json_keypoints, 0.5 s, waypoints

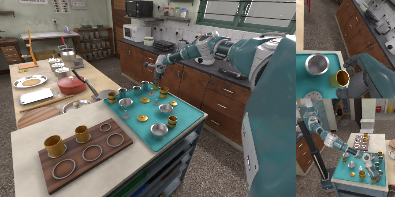R 539 -666 67, 0 2 -100, 42 -91 -2, 59, tips 15 10 124, 24 85 126, 6 84 126, -10 40 66, -21 39 60. Base. Camera 207 234 559, 33 -76 -56, -90 -43 5
{"arm": {"points": [539.8, -668.2, 187.2, 522.6, -630.3, 67.8, 555.7, -702.4, 66.5], "thumb": [14.9, 9.8, 124.4], "index": [23.9, 84.7, 125.6], "middle": [6.3, 83.7, 125.7], "ring": [-9.9, 40.4, 66.3], "little": [-21.1, 38.8, 59.9]}, "base": [0.0, 0.0, 0.000]}

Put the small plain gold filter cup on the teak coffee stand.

{"arm": {"points": [539.8, -669.0, 173.4, 524.2, -634.0, 54.0, 554.7, -700.5, 52.9], "thumb": [15.3, 13.7, 124.5], "index": [23.9, 80.2, 125.6], "middle": [6.2, 79.7, 125.3], "ring": [-10.0, 40.6, 65.4], "little": [-21.3, 38.8, 60.0]}, "base": [0.1, 0.0, 0.000]}
